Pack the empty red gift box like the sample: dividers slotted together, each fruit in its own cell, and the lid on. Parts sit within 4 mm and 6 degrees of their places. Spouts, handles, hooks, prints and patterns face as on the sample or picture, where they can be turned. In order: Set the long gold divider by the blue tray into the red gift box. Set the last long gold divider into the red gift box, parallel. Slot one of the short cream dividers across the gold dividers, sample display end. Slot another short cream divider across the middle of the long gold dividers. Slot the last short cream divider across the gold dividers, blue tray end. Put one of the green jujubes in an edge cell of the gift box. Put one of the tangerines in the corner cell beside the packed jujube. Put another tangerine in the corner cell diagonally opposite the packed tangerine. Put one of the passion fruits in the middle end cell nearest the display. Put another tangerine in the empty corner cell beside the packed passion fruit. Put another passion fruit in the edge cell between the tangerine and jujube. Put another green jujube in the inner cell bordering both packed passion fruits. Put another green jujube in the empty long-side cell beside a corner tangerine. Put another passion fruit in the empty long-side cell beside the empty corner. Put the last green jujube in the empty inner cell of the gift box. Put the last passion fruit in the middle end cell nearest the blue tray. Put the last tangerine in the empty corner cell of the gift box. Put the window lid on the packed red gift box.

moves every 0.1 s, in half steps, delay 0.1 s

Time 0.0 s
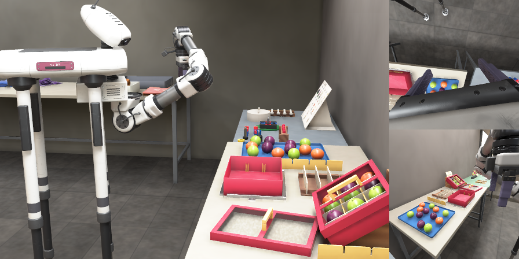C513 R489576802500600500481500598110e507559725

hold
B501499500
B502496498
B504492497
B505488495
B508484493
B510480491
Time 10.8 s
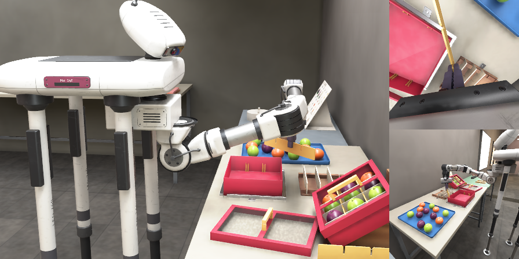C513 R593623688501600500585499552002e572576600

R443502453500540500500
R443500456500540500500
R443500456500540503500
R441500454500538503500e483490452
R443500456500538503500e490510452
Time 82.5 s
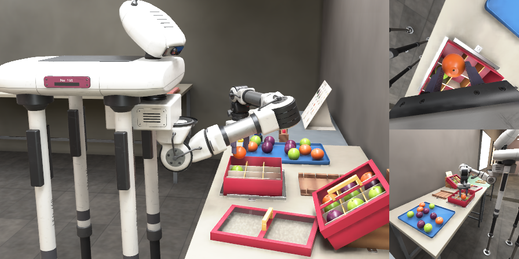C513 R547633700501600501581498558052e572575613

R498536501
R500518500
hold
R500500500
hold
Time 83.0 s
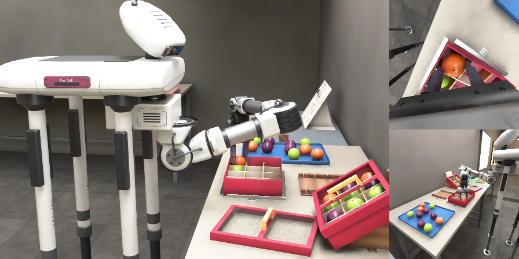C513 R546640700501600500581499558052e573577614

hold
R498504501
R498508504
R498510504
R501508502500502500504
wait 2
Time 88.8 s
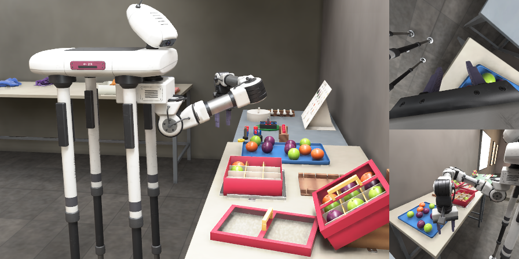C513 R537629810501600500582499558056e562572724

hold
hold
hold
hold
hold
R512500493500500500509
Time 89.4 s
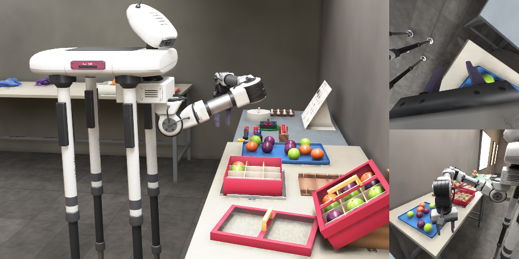C513 R537629811501600500582499558056e562572724

R526500485
R551500468
R572500456
R591500444
R599500438
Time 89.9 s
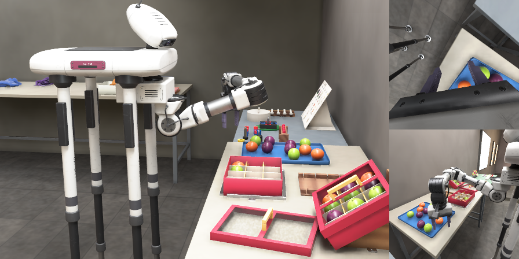C513 R551629802501600501582499558065e562575712

R602502435
R602502438
R603500437
R603500437
R603500437
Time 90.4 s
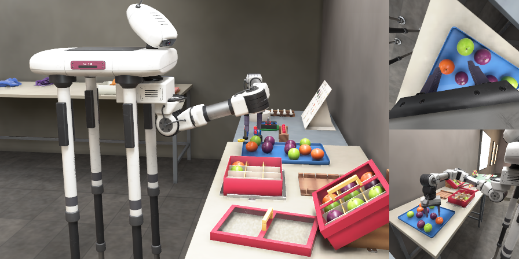C513 R576629785501600501582499558065e560579696

R603500437
R603500437
R602502438
R603502437
R602500435
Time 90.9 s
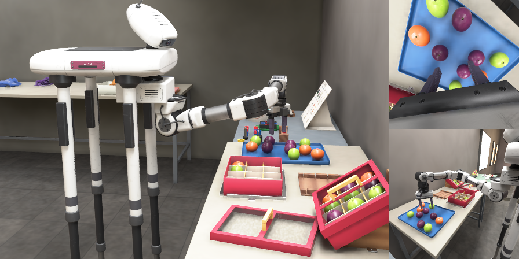C513 R602630768500600501582500557065e559583690

R602498435499498498500
R603500437
R603500440
R600504439
R583516450
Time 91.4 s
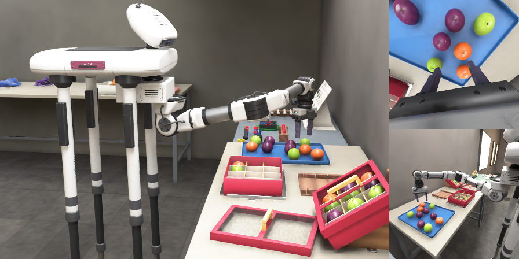C513 R628630752500600500581500558065e561585693

R562532462
R535538480
R517534492
R506520501
hold
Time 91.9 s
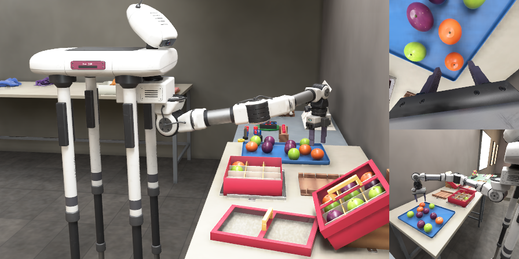C513 R636637746500600500581500558065e562589696

hold
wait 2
R499508498
R497520500500500500497
R497534500
R498542501
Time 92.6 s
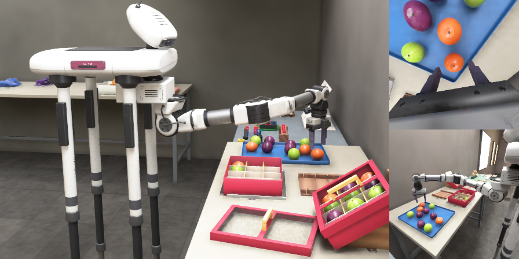C513 R636640746500600500581500558065e562591695

R500538500
R500526500500500500497
R500514500
R500506500500500500497
hold
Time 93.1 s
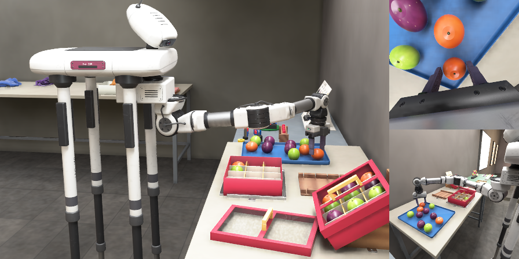C513 R636647746500600500581500558056e563594694

R500500500500500500497
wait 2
R500494500500500500497
R500486500
R500470500
R499454498
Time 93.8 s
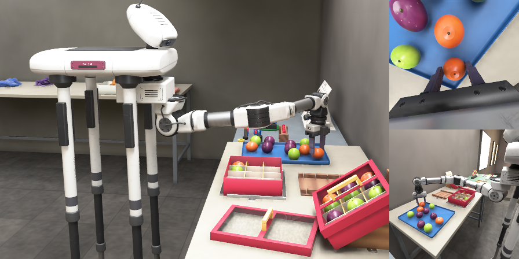C513 R636644746500600500581500558053e562592694

R497428492
R490410485
R476418463
R460442440
R447470417
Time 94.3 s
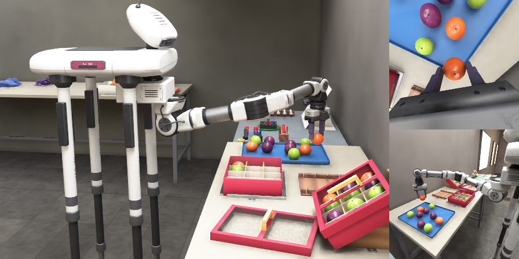C513 R631626739501600500581499558053e558583688

R442488406
R436498403
R436502403
R436502403
R438502401501500502500
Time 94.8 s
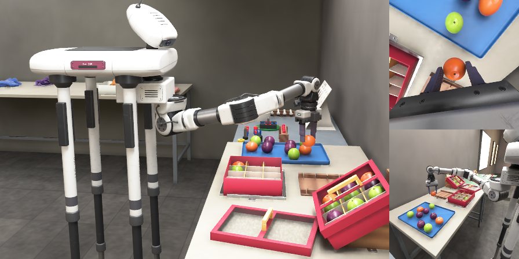C513 R615625715501600500581499558053e543582664

R436500403
R436500403e424514430
R438500404
R439502403
R439500403e412492449
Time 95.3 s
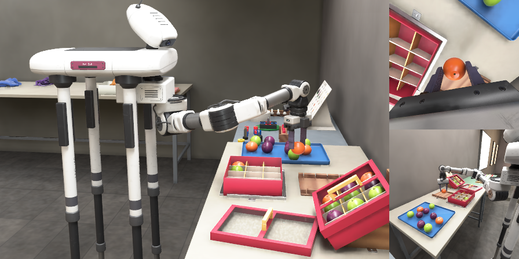C513 R599625691501600500581499558053e522585646

R438500401e405476457
R438498401e405482463
R436500403
R438500404
R439500403
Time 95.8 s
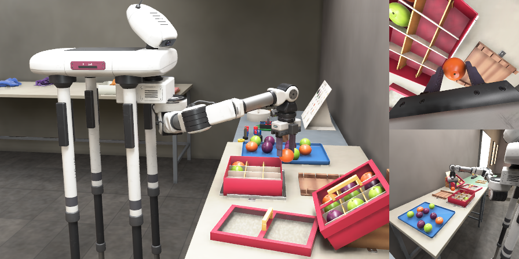C513 R583625666501600500581499558053e498583637

R442500406
R445504414
R458520436
R474538460
R488548481
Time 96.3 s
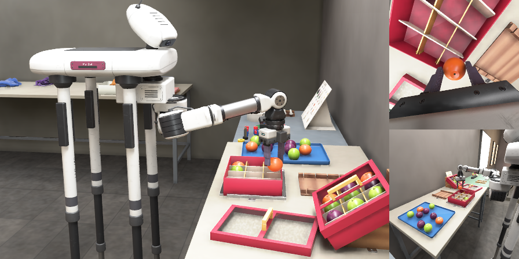C513 R570629647501600501581499558053e483588633

R497544492
R500532500
R501520502
R500510500
hold
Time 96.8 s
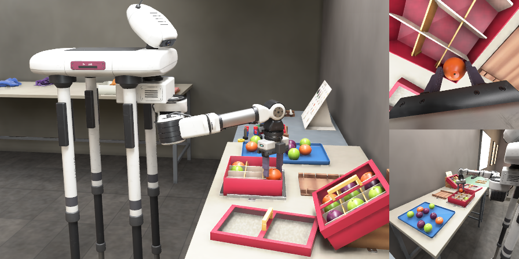C513 R570636647501600500581499558053e481592633

hold
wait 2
R494500499
R492504496
R492510496
R496518495
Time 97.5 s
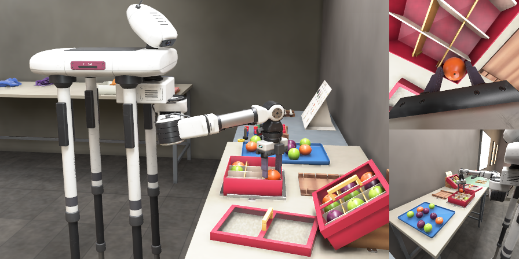C513 R569637646501600500581499558053e480592632

R500522497
R500520497
R500514500
R500510500500500500504
hold
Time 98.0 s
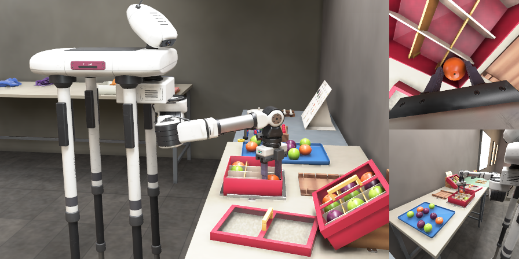C513 R569642646501600500581499558053e480594632

hold
hold
hold
hold
hold
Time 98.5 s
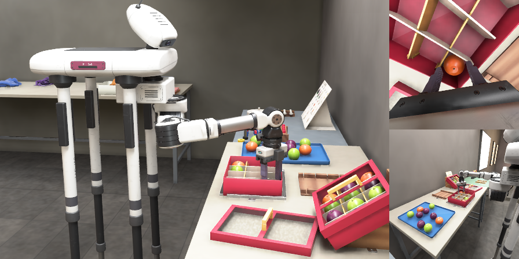C513 R569642646501600500581499558057e480594632

hold
hold
R500494500
R500486500
R500472500
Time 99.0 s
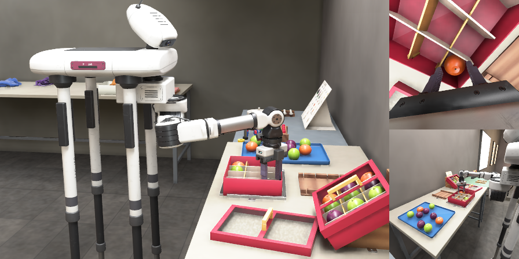C513 R569641646501600500581499558057e480594632

R501460502
R503448513
R505448532500500500504
R507466563
R510486591
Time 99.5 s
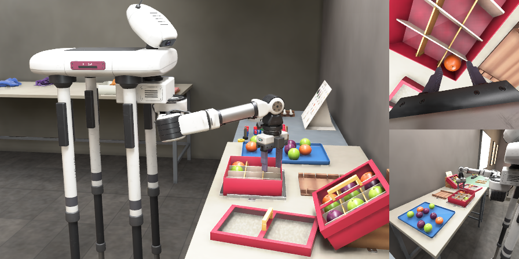C513 R570630652501600500581499558057e483588633

R511498608
R512500613
R512500615
R513500614
R513500614
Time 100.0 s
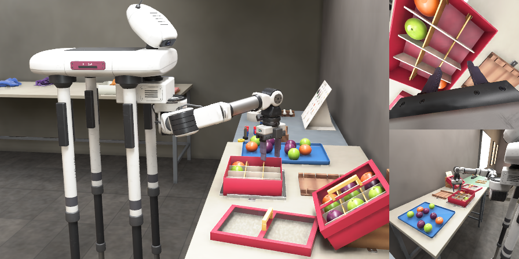C513 R573629680501600500581499558061e496584636

R513500614
R512500615
R512500615
R513500617
R513500614501500502500
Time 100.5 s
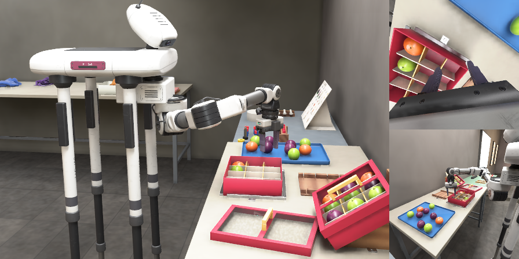C513 R577629710501600500581499558061e516579644

R513500614
R513500614
R513500614
R513500614
R513500614
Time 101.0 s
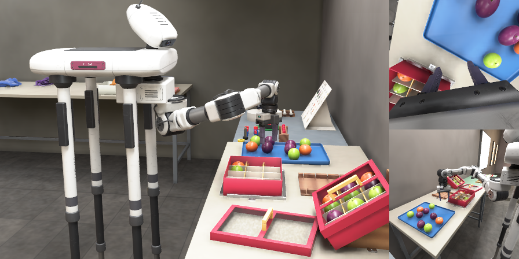C513 R581629739500600500581500558061e537575661

R513500614
R515500613
R514504609e553486590
R510518591e542494576
R506532566e532510554
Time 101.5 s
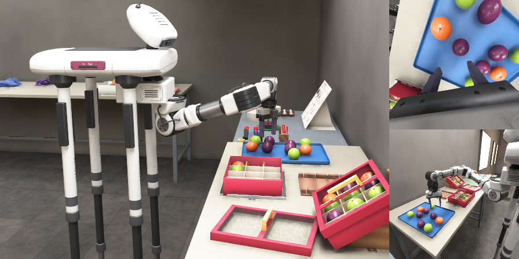C513 R585631767500600500581500558061e552572682

R504538535
R503534513
R500518503
R500506500
hold
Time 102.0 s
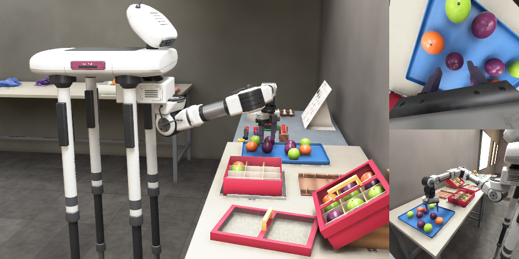C513 R585637771500600500581500558061e555576686

hold
hold
R500508500
R500518500500500500497
R501530502
R501538502
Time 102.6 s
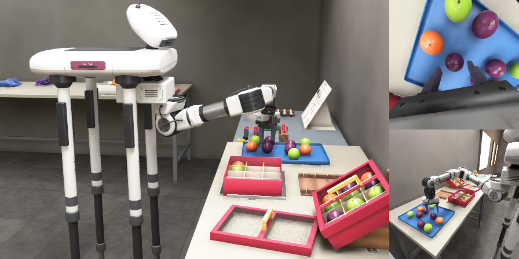C513 R586640771500600500581500558061e556577686

R502534499
R502524499500500500497
R500512500
R498504501500500500497
hold
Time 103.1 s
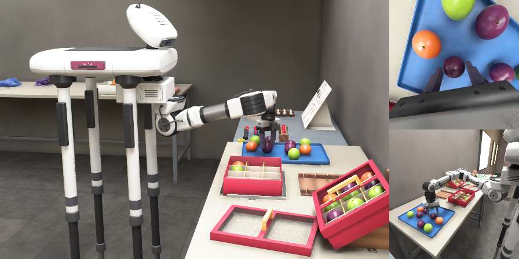C513 R586646771500600500581500558052e556580686

R500500500500500500497
hold
R500500500500500500497
hold
R500494500
R500486500500500500497
R500470500
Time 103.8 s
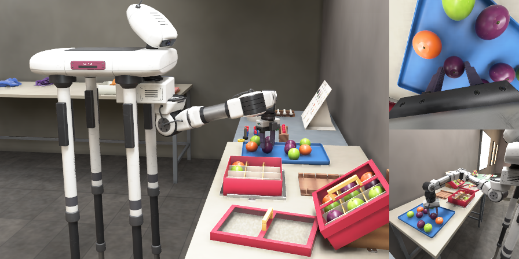C513 R586645771500600500581500558048e556579686

R502454499
R499430493
R498414484e486480485
R489420460e482498464
R483442432500500500500e470504439
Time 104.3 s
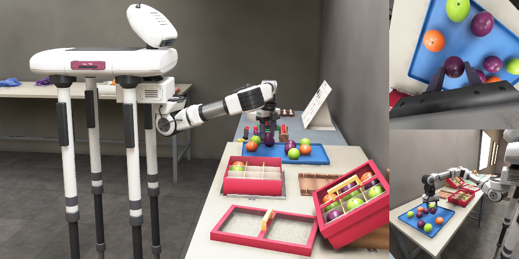C513 R585629769500600501581499558048e553575683

R478470408
R474488396
R473500391
R472500390
R473500391
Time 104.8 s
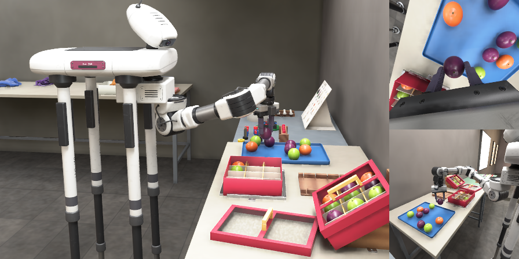C513 R579624745501600501581499558048e538577661

R473500391e412498424
R473500391
R472500390
R473500391
R475500390
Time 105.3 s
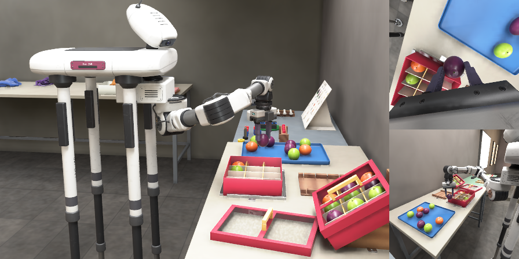C513 R571624717501600501581499558048e515580644

R473500391
R472500390e402512462
R473500391e402500472
R473500391e394480481
R473500391e402486488
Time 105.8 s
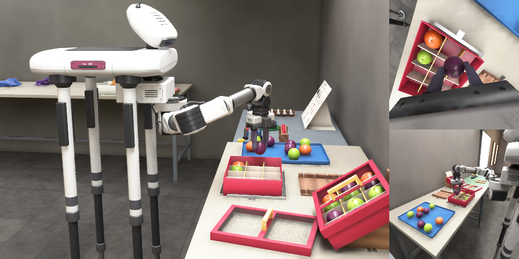C513 R564624689501600501581499558048e490582635

R475498390e413504489
R475498390e423512492
R475500390e424492501
R474502396499500498500e431486506
R476504404
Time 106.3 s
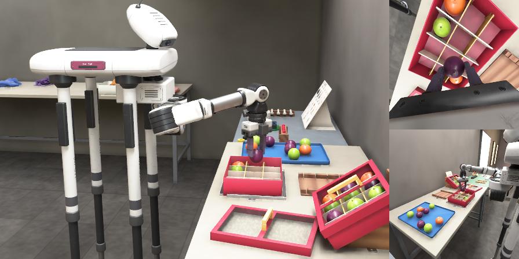C513 R556624661500600501581499558048e470581635

R483522427
R489542453
R494560479
R498564494
R501556502
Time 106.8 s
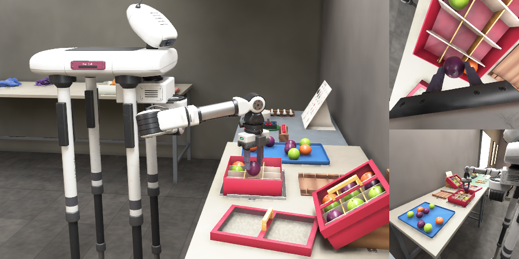C513 R553633648501600501581499558048e464588634

R501540502
R500520500
R500506500
hold
hold
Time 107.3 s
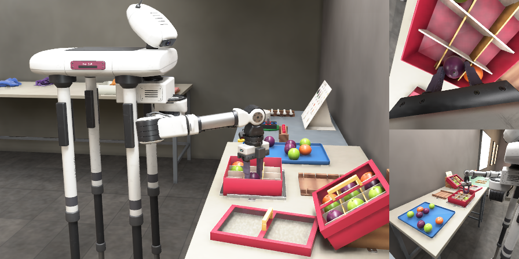C513 R553640648501600500581499558048e464591634

hold
R499500498
R499504496
R499510496
R499512498
R500512500
R500512500
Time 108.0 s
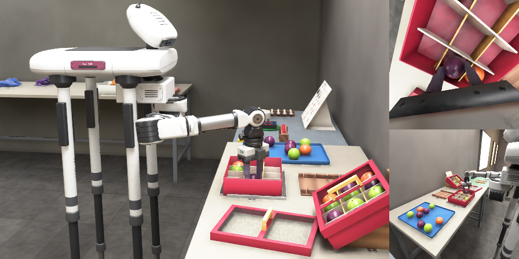C513 R553642647501600500581499558048e463592633

R500512500
R500510500500500500504
hold
hold
hold
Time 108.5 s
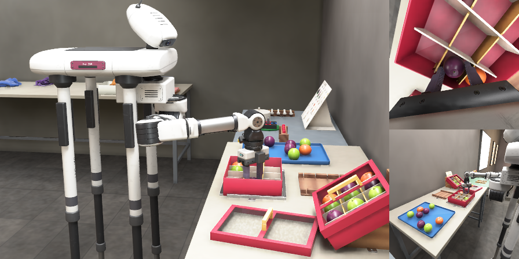C513 R553644647501600500581499558052e463593633

hold
hold
hold
hold
R500488500
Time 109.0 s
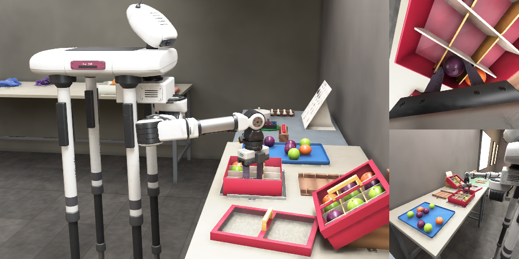C513 R553644647501600500581499558051e463593633

R500474500
R500458500
R500450500
R501448507500506500500
R502452519500514500500
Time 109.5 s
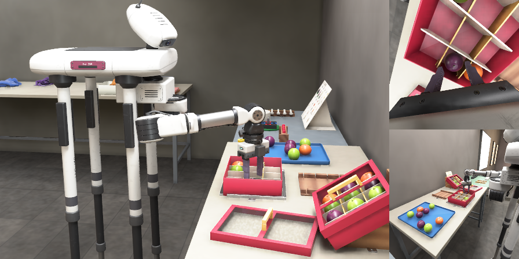C513 R553636647501600500582499558052e464588634

R505466545500522500500
R507482571501526502513
R511494595501530502500
R511498605501534502500
R512500613500536500500
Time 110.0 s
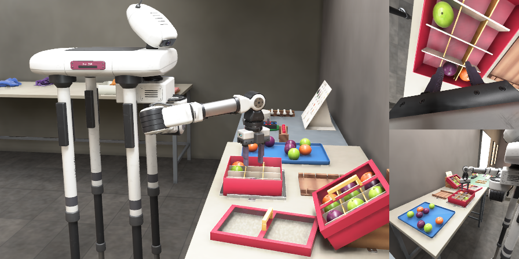C513 R555629663501600500592499539052e471580635

R510500614500536500500
R510500614501534502500
R510500614503534500500e580488511
R512500613500536500500e587490513
R512500613500536500500e595496517
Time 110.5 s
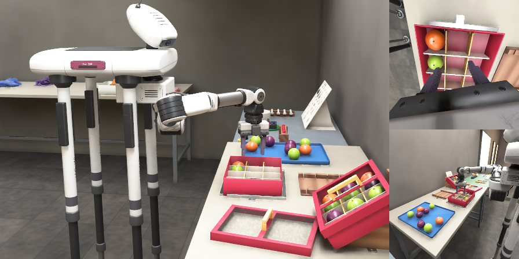C513 R558629692501600500600499509065e489574638

R512500613501536502500e598494525
R512500613503536500500e603502531
R514500611502536499500e605502540
R512500613500536500500e610508546
R512500613500536500500e608506557
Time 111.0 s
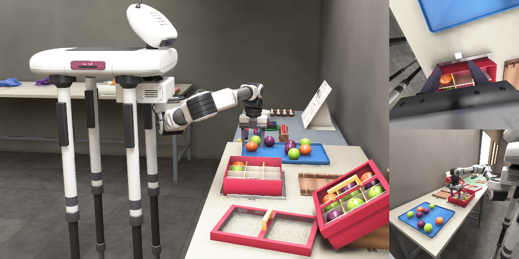C513 R562629721501600500597499478065e516573646

R512500613500534500500e601494568
R512500613500534500500e599502575
R512500613502536499500e591500581
R512500613502536499500e586508587
R514498611500536500500e580508592
